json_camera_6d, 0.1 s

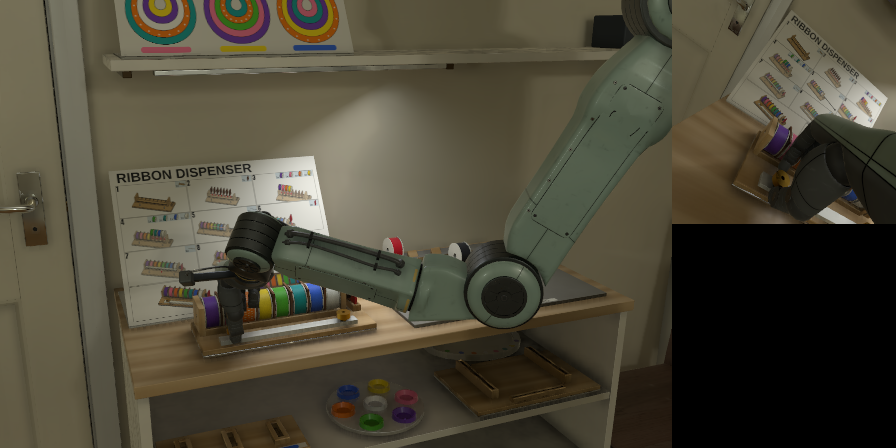R -174 173 1183, -5 88 46, -25 -46 85, 13, tips 19 34 149, 21 78 151, 8 53 84, -13 50 76. Base. Camera 542, 0 -96 -28
{"arm": {"position": [-0.174, 0.173, 1.183], "rotation": [-0.968, 0.070, -0.241, -0.245, -0.461, 0.853], "gripper": 0.013, "thumb": [0.019, 0.034, 0.149], "index": [0.021, 0.078, 0.151], "middle": [0.008, 0.053, 0.084], "ring": [-0.013, 0.050, 0.076]}, "base": [0.000, 0.000, 0.000]}

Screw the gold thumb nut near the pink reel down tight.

{"arm": {"position": [-0.174, 0.173, 1.183], "rotation": [-0.968, 0.069, -0.240, -0.245, -0.462, 0.853], "gripper": 0.016, "thumb": [0.012, 0.033, 0.148], "index": [0.028, 0.079, 0.150], "middle": [0.008, 0.053, 0.084], "ring": [-0.013, 0.050, 0.076]}, "base": [0.000, 0.000, 0.000]}
